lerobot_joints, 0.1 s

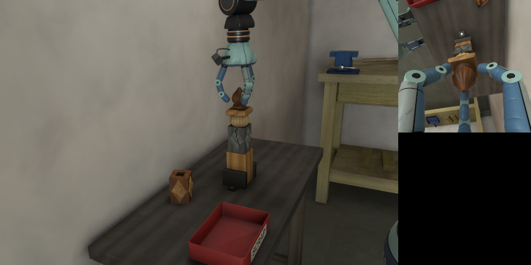R joints 32 11 93 6 68 22, 397 -241 261, -1 0 -100, 56 -83 0, 51, tips 0 -33 147, 29 17 147, -29 16 147. Torso joints 168. Camera 233 638 469, 29 -90 -33, -95 -29 -5
{"j1.pos": 32.0, "j2.pos": 10.7, "j3.pos": 92.7, "j4.pos": 5.9, "j5.pos": 67.6, "j6.pos": 21.9, "grip.pos": 36, "thumb_x.pos": 0.0, "thumb_y.pos": -33.2, "thumb_z.pos": 146.6, "index_x.pos": 29.3, "index_y.pos": 16.7, "index_z.pos": 146.8, "middle_x.pos": -28.8, "middle_y.pos": 16.4, "middle_z.pos": 146.5, "t1.pos": 167.9}

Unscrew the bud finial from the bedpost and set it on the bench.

{"j1.pos": 32.1, "j2.pos": 10.9, "j3.pos": 92.5, "j4.pos": 6.1, "j5.pos": 67.8, "j6.pos": 47.7, "grip.pos": 36, "thumb_x.pos": 0.0, "thumb_y.pos": -33.2, "thumb_z.pos": 146.6, "index_x.pos": 29.3, "index_y.pos": 16.5, "index_z.pos": 146.9, "middle_x.pos": -28.7, "middle_y.pos": 16.4, "middle_z.pos": 146.4, "t1.pos": 167.9}
